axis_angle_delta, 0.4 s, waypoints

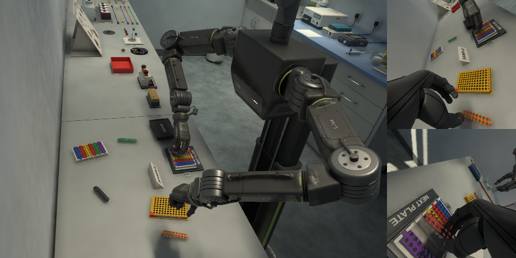R 312 -90 48, 20 2 -98, 1 100 2, 13, tips 12 27 104, 20 53 105, 5 52 105, -8 36 47, -18 35 43. L 433 259 129, 0 0 -100, -34 94 0, 24, tips 12 -21 104, 20 -57 105, 5 -58 105, -8 -34 56, -18 -33 50. Base. Camera 709 784 810, -37 -74 -56, -92 37 12

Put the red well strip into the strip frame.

right position: 0.0 0.0 -0.9; rotation: 1.00 0.02 0.06 0.1; gripper: 0.0; thumb: 0.1 1.4 -0.4; index: -0.1 -0.6 -0.2; middle: 0.0 -0.7 -0.2; ring: 0.0 -0.1 0.0; little: 0.0 0.0 0.0
left position: 0.0 0.0 0.0; gripper: 2.3; thumb: 0.0 -0.1 0.0; index: 0.0 -0.1 0.0; middle: 0.0 -0.1 0.0; ring: 0.0 0.0 0.0; little: 0.0 0.0 0.0
base: 0.0 0.0 0.0
